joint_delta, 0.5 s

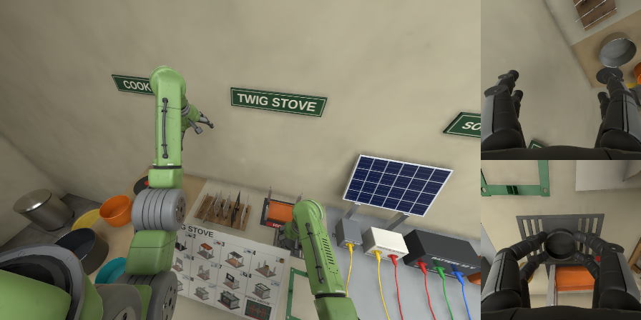R joints -9 -37 90 42 36 -110 -39, 456 -135 70, 6 1 -100, 10 99 2, 39, tips 19 -28 146, 18 27 146, -18 27 146, -18 -29 146. L joints 10 22 78 39 58 -145 10, 641 296 430, 45 8 -89, -71 64 -30, 126, tips 18 74 147, 18 -74 147, -18 -74 147, -18 74 147. Torso joints 816. Base. Camera 117 16 809, 73 13 -67, 18 -98 0

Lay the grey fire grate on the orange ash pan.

R491429566661492497494485t500511497i500484495m500484495r500517496 L500504494500497503497500 B500500500
